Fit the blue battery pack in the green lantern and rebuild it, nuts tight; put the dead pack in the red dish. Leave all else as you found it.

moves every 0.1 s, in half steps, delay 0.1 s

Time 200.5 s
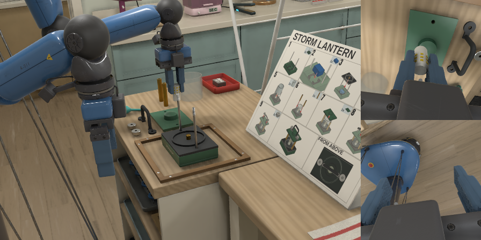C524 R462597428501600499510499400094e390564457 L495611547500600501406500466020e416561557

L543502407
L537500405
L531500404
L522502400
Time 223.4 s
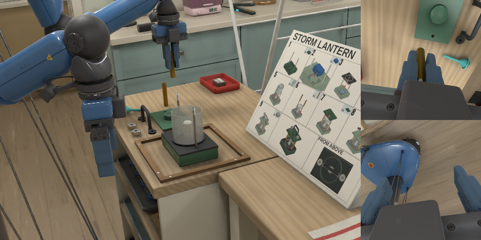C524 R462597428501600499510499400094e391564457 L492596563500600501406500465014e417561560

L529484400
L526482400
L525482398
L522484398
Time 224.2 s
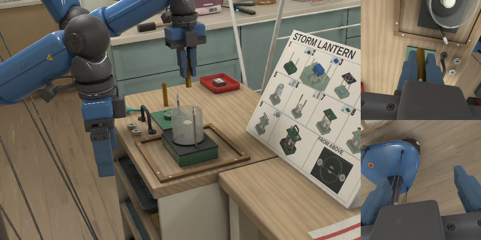C524 R462597428501600499510499400094e390564457 L502589518500600501406500465014e432553543

L508482398
L506484402
L503486408
L500494432
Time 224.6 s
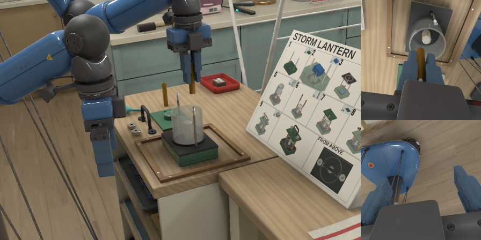C524 R462597428501600499510499400094e390564457 L504585496500600501406500465014e437547532

L499500460
L499502484
hold
hold
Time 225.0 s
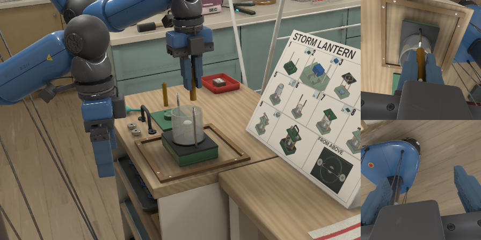C524 R462597428501600500510499400094e390564457 L504585488500600500406500465014e438545530

hold
L500500500
L500502500
L500506500
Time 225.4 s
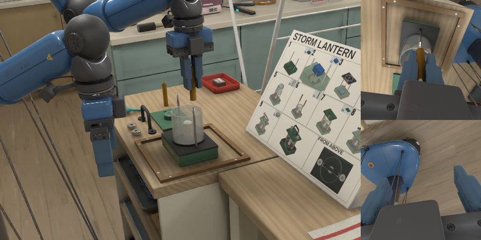C524 R462597428501600500510499400094e391564457 L504586488500600500406500465014e438545530

L499508503
L499508503500502500500
L499508503
L499508503
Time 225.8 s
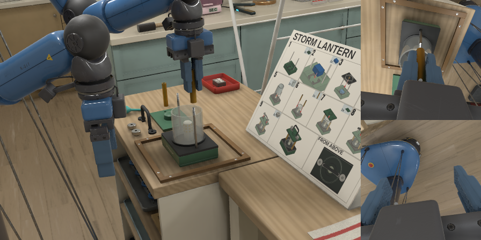C524 R462597428501600500510499400094e391564457 L504587488500600500406500466014e438545530

L499508503
L498508501
L498508501
L500508500
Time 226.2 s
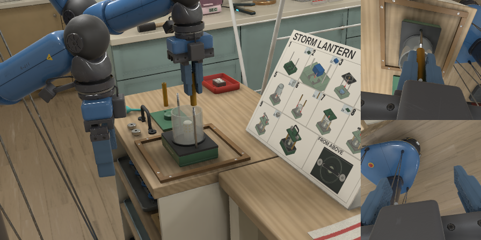C524 R462597428501600500510499400094e391564457 L504589489500600500406500466014e437546531

L500508500
L500508500
L498508501
L498506501
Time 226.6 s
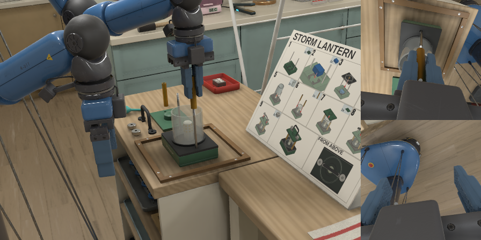C524 R462597428501600500510499400094e391564457 L504591489500600500406500466014e437546531

hold
L500500500
hold
hold
L500510500
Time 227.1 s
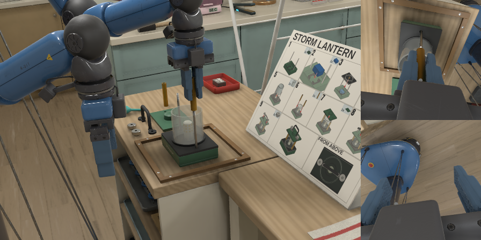C524 R462597428501600500510499400094e391564457 L504592489500600500406500466014e437546531

L500524500
L498538501
L500548500
L500552500
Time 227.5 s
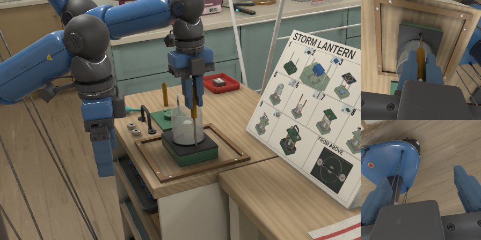C524 R462597428501600500510499400094e391564457 L504600489500600500406500466014e436547531

L500550500
L500550500
L500550500
L500544500
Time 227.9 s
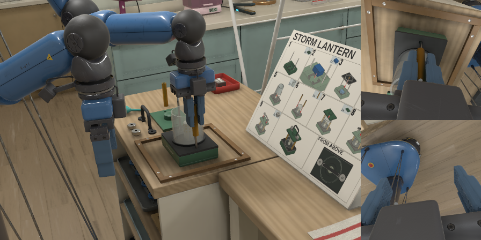C524 R462597428501600500510499400094e391564457 L504612489500600500406500466014e436547531

L500536500
L500524500
L500512500500500500516
L500506500
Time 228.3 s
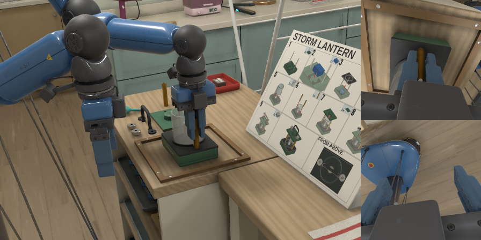C524 R462597428501600500510499400094e390564457 L504618489500600500406500466014e437546531

hold
hold
hold
hold
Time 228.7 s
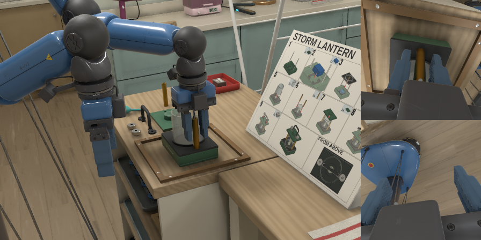C524 R462597428501600500510499400094e390564457 L504618489500600500406500466030e437546531

hold
hold
hold
L498488501
L498476501
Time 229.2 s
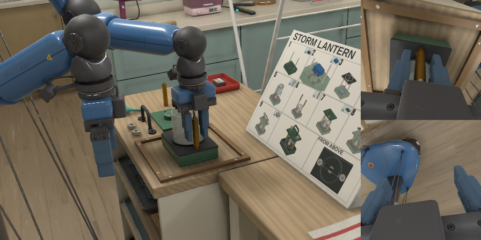C524 R462597428501600500510499400094e391564457 L504618489500600500406500466030e437546531

L500456500
L500436500
L500422500
L498418504
